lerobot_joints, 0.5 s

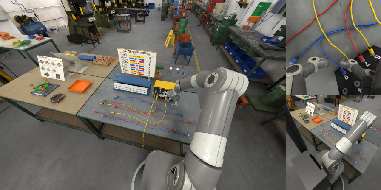R joints 9 46 19 95 -22 41 -52, 665 88 111, 9 12 -99, 57 81 15, 18, tips 0 -22 158, 30 125 157, 0 20 160, -30 124 157. Torso joints 842. Base. Camera 16 179 890, 64 19 -74, 29 -96 0
{"j1.pos": 8.8, "j2.pos": 45.7, "j3.pos": 19.0, "j4.pos": 95.4, "j5.pos": -22.2, "j6.pos": 41.0, "j7.pos": -52.2, "grip.pos": 12, "thumb_x.pos": 0.0, "thumb_y.pos": -21.8, "thumb_z.pos": 157.8, "index_x.pos": 30.3, "index_y.pos": 124.9, "index_z.pos": 156.8, "middle_x.pos": 0.0, "middle_y.pos": 19.7, "middle_z.pos": 160.1, "ring_x.pos": -30.3, "ring_y.pos": 124.4, "ring_z.pos": 157.0, "t1.pos": 841.8, "forward.pos": 0.0, "left.pos": 0.0, "turn_left.pos": 0.0}

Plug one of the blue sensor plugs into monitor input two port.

{"j1.pos": 8.8, "j2.pos": 45.7, "j3.pos": 10.2, "j4.pos": 97.7, "j5.pos": -20.0, "j6.pos": 40.5, "j7.pos": -39.3, "grip.pos": 12, "thumb_x.pos": 0.0, "thumb_y.pos": -21.7, "thumb_z.pos": 157.8, "index_x.pos": 30.3, "index_y.pos": 124.9, "index_z.pos": 157.0, "middle_x.pos": 0.0, "middle_y.pos": 19.7, "middle_z.pos": 160.4, "ring_x.pos": -30.3, "ring_y.pos": 125.2, "ring_z.pos": 156.5, "t1.pos": 841.8, "forward.pos": 0.0, "left.pos": 0.0, "turn_left.pos": 0.0}
